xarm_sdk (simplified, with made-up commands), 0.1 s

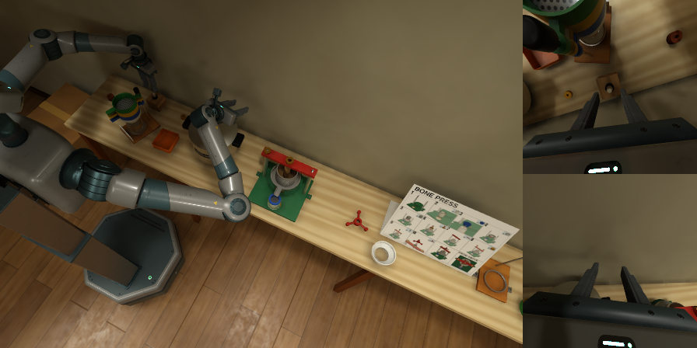R 645 -421 347, 81 -14 -57, -17 -99 0, 53. L 690 115 147, 0 0 -100, 18 98 0, 50. Base. Camera -116 -829 1411, 43 16 -89, 43 -90 5
right.set_servo_cartesian([644.6, -421.2, 347.2, 179.7, -55.1, -9.7])
right.set_gripper_position(353)
left.set_servo_cartesian([689.7, 114.6, 147.1, 179.9, -0.1, 169.8])
left.set_gripper_position(334)
base.move(0.0, 0.0, 0.0)

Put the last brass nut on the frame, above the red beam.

right.set_servo_cartesian([644.7, -421.0, 347.1, 179.8, -55.1, -9.7])
left.set_servo_cartesian([689.9, 114.6, 141.9, 179.9, -0.1, 169.8])
base.move(0.1, 0.0, 0.0)
